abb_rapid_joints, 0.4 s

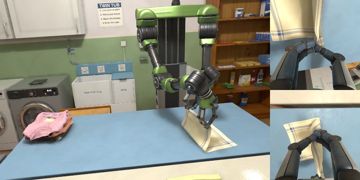R joints -13 35 76 38 -97 106, 661 -22 983, 9 -2 -100, 7 -100 2, 0, tips 0 -4 144, 12 4 146, -12 7 145. L joints -20 4 116 49 -91 129, 446 -35 984, -1 -27 -96, 8 -96 27, 0, tips 0 6 141, 12 -9 144, -12 -8 144. Torso joints 668. Base. Camera 1482 -430 1458, -95 7 -31, 9 99 -6
T_ROB_R: MoveAbsJ [-13.2,34.9,75.7,37.6,-96.9,106.5], vmax, fine, tool0;
T_ROB_R: g_MoveTo 0.0;
T_ROB_R: Set_thumb [0.0,-4.3,144.4];
T_ROB_R: Set_index [11.5,4.3,146.3];
T_ROB_R: Set_middle [-11.5,7.3,145.0];
T_ROB_L: MoveAbsJ [-19.7,4.5,116.2,49.5,-90.7,129.3], vmax, fine, tool0;
T_ROB_L: g_MoveTo 0.0;
T_ROB_L: Set_thumb [0.0,6.0,140.8];
T_ROB_L: Set_index [11.5,-8.7,144.5];
T_ROB_L: Set_middle [-11.5,-7.8,144.3];
Set_torso [667.6];
Set_base [0.0,0.0,0.0];

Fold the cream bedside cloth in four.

T_ROB_R: MoveAbsJ [-18.7,35.6,72.4,32.4,-93.0,108.1], vmax, fine, tool0;
T_ROB_R: Set_thumb [0.0,20.6,129.0];
T_ROB_R: Set_index [11.5,-16.2,134.8];
T_ROB_R: Set_middle [-11.5,-10.4,136.1];
T_ROB_L: MoveAbsJ [-14.3,0.3,117.7,52.7,-91.5,124.6], vmax, fine, tool0;
T_ROB_L: Set_thumb [0.0,-9.1,132.8];
T_ROB_L: Set_index [11.5,6.2,136.9];
T_ROB_L: Set_middle [-11.5,6.1,137.5];
